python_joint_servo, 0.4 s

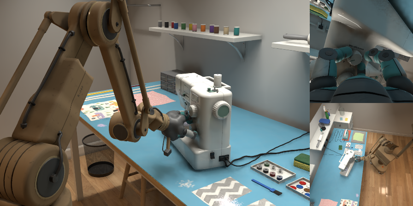R joints 11 46 158 -46 40 -30, 656 -224 137, 66 -60 -45, 70 70 10, 36, tips 0 -34 117, 16 9 113, -28 16 118. Torso joints 47. Camera -443 -365 600, 93 22 -31, 23 -97 -2
arm.servo_j([0.194, 0.806, 2.750, -0.798, 0.696, -0.529])
arm.gripper.move(0.036)
arm.move_thumb(0.000, -0.034, 0.117)
arm.move_index(0.016, 0.009, 0.113)
arm.move_middle(-0.028, 0.016, 0.118)
torso.move(0.047)

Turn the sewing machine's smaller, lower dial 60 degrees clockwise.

arm.servo_j([0.197, 0.807, 2.749, -0.792, 0.693, -0.535])
arm.gripper.move(0.059)
arm.move_thumb(0.000, -0.046, 0.120)
arm.move_index(0.032, 0.018, 0.119)
arm.move_middle(-0.032, 0.018, 0.119)
